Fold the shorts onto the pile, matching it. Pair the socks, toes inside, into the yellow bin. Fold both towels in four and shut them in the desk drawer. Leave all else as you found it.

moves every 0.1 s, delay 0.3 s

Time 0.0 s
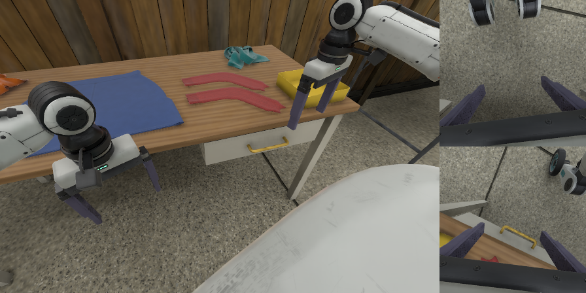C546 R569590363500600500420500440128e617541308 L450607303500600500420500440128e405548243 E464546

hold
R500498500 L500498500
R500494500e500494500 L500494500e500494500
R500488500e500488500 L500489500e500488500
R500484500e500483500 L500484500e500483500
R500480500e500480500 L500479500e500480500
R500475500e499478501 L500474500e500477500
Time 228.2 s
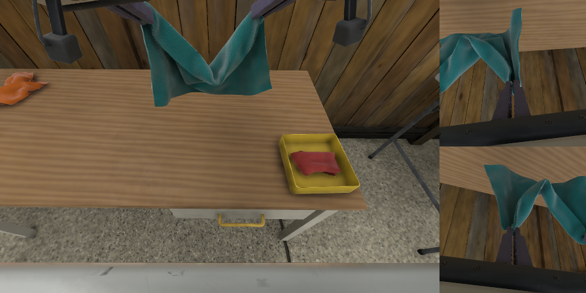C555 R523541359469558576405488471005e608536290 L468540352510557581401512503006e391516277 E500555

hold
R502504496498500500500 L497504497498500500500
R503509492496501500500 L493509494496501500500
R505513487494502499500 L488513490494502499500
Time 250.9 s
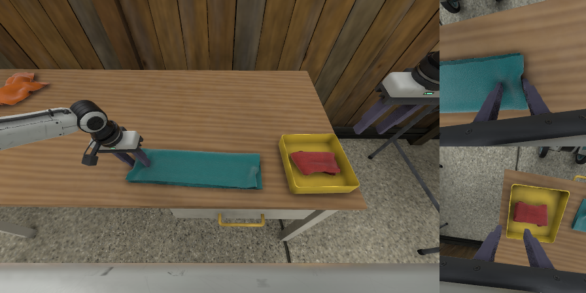C555 R606602333500599510400500499050e635544258 L434649333510599510401510504046e385552272 E500555

L505504499499500497500
L503503499499500497492
L504504499500500496500
L503504499500500496493
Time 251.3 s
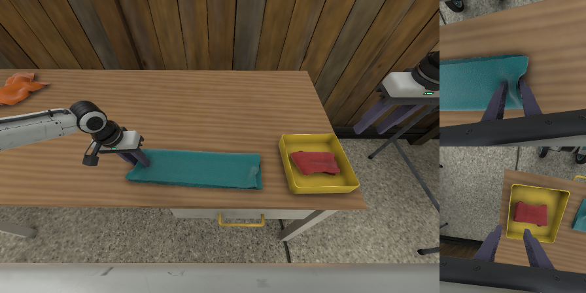C555 R606602333500599510400500499050e635544258 L435649333513599510401513504029e385552272 E500555

L504503499499500496500
L502503499499500498493
L501504499
L501504499500500500495
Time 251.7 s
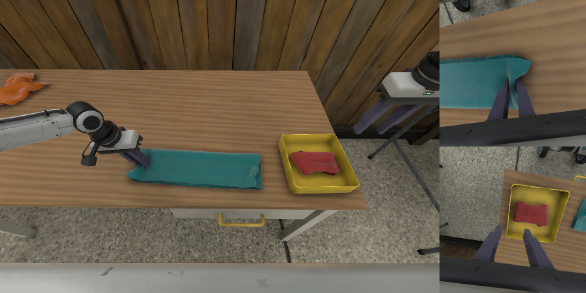C555 R606602333500599510400500499050e635544258 L437649333519598510402519504016e384553271 E500555

hold
hold
L500504498
L500504498500501500496
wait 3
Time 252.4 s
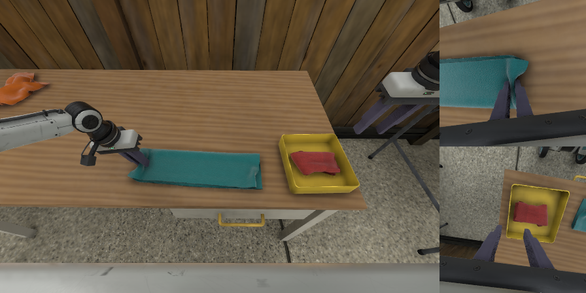C555 R606602333500599510400500499050e635544258 L437648333520597509402520503011e384553270 E500555

hold
L502498499499500501500
L504491498
L506483499500500502500
L508477500
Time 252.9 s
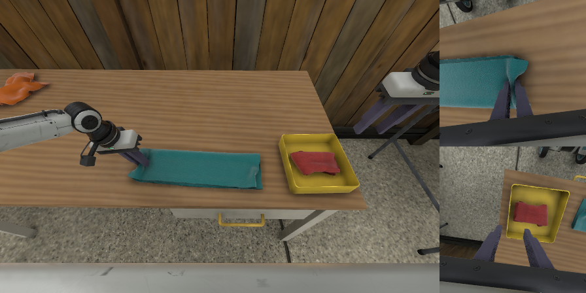C555 R606602333500599510400500499050e635544258 L437648333520597509402520504011e384553270 E500555

L510474501500500502497
L512475500500500502497
L514476500500500502497
L515477499500500502497
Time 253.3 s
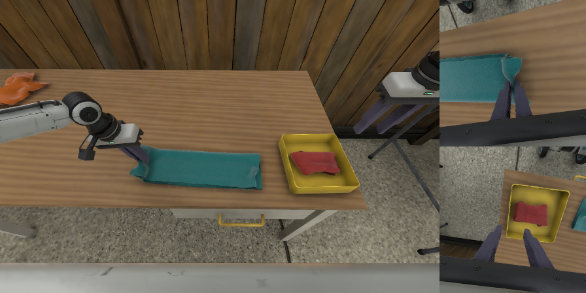C555 R606602333500599510400500499050e635544258 L440640332518598509402518504009e383550271 E500555

L517479499500500502497
L518480500500500502500
L519481500500500502497e510490513
L520481499500501502500
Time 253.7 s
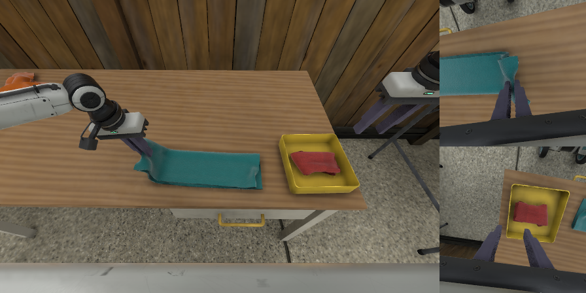C555 R606602333500599510400500499050e635544258 L447629332515598510401514504008e385547273 E500555

L520482499499501502500
L521482500499500502500
L522484499500500502500
L523485499500500502500
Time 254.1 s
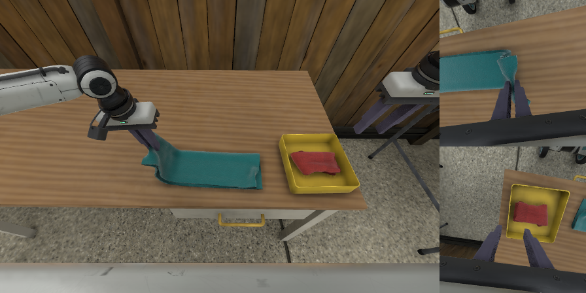C555 R606602333500599510400500499050e635544258 L454622332512599510401511504008e389543278 E500555

L523486499500500502500
L524487499
L525489499500500501500
L525490499500500502500
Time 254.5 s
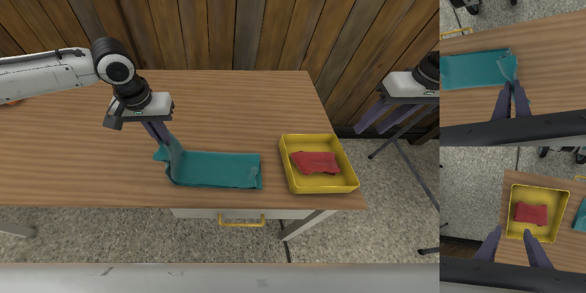C555 R606602333500599510400500499050e635544258 L465614332508599509400508504008e395540285 E500555

L526491500500500502500e523493514
L526493500500500502500e523492513
L526497499500500502500
L526500498500500502500
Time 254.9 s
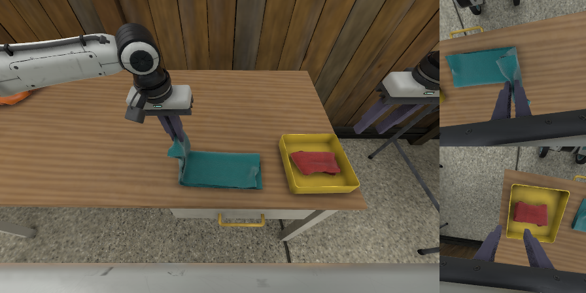C555 R606602333500599510400500499050e635544258 L476609331506599509400506504008e404539291 E500555

L527503499501500502500
L526507499
L525509499500500501500
L525510499500500502500
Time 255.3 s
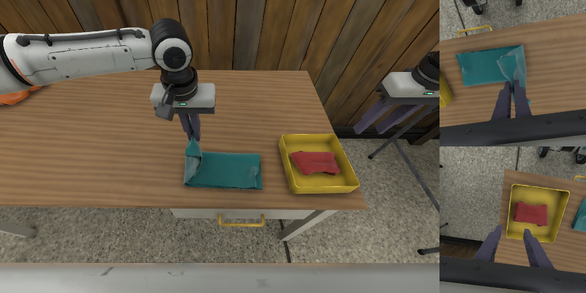C555 R606602333500599510400500499050e635544258 L488608331503600509400502503008e415537296 E500555

L525512499
L524513499501500502500
L523514499501501502500
L522516499500501502497e526506502
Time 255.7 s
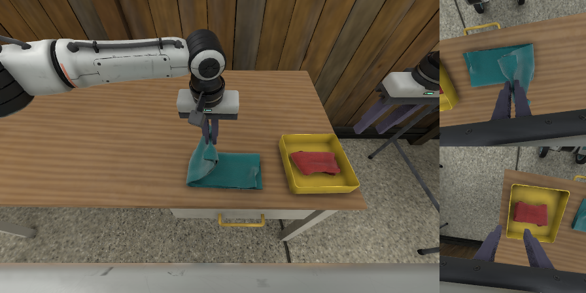C555 R606602333500599510400500499050e635544258 L499612330500600509400499503008e427539300 E500555

L521517499500500502500e526506501
L521517499e525508500
L520518499501500502500e527508499
L519520500501500502500
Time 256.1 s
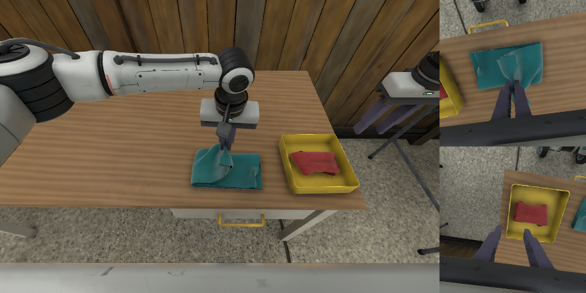C555 R606602333500599510400500499050e635544258 L508618330497600509400497504008e439542302 E500555

L518521500500500502500
L515521499500500502500
L514522499501500502500
L513524499501500502500
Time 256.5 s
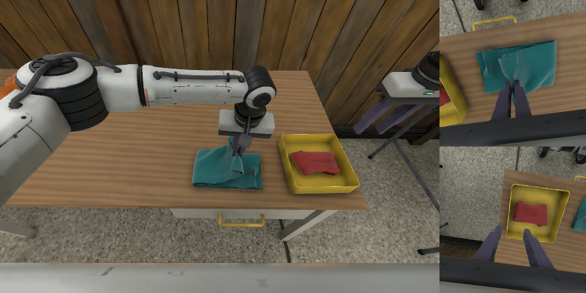C555 R606602333500599510400500499050e635544258 L518627330493599510400493504008e451546301 E500555

L511525499
L509525500501500502500
L507520500
L505514500
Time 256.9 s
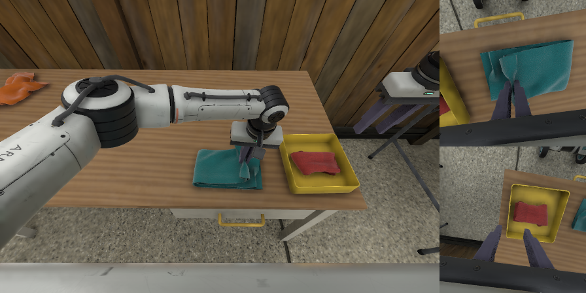C555 R606602333500599510400500499050e635544258 L524638329490599510401490503008e462552299 E500555

L501507500500500500500
hold
L499502500
hold
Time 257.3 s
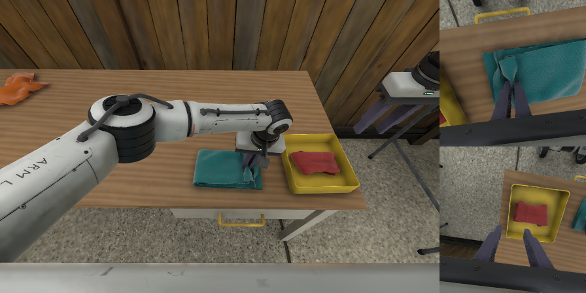C555 R606602333500599510400500499050e635544258 L527645329488599510401488503008e468557295 E500555

hold
L499501498
L499501496
L500500494
L500499494499500500510
L503500496
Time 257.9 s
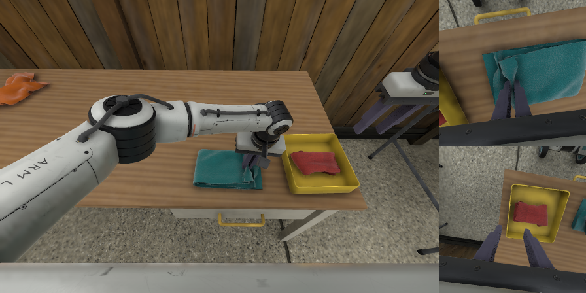C555 R606602333500599510400500499050e635544258 L527645329488599510401488503008e468557295 E500555

L506501497499500499522
L510501498499500493500e493499503
L512501500500500488500
L511500500500500489500
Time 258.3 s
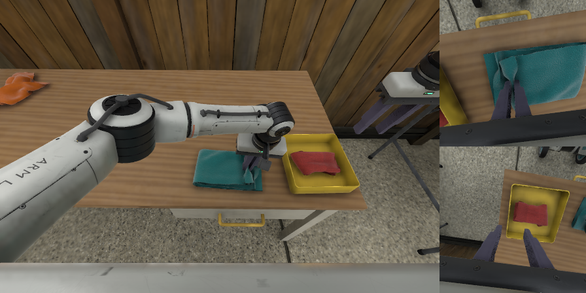C555 R606602333500599510400500499050e635544258 L527645328488599510401488503008e468557295 E500555

L510500499500500493500
L509500500500500495500
L510500500499500496500
L509500500499500496500
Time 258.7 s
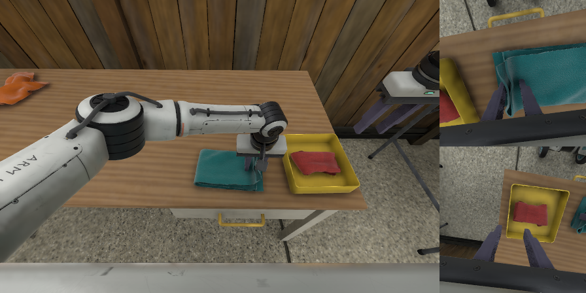C555 R606601333500599510400500499050e635544258 L533645327502600510400502503030e463557297 E500555

L509500499500500496500
L509500500500500495500
L509500500500500495500
L508500499500500496500
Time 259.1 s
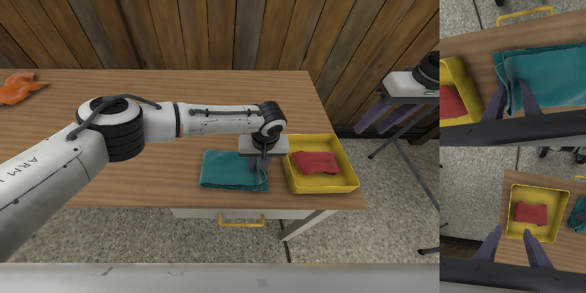C555 R606602333500599510400500499050e635544258 L537645327508599509400508503030e463558296 E500555

L508501499500500496500
L508501500500500496500
L508501500500500496500
L508501500500500497500
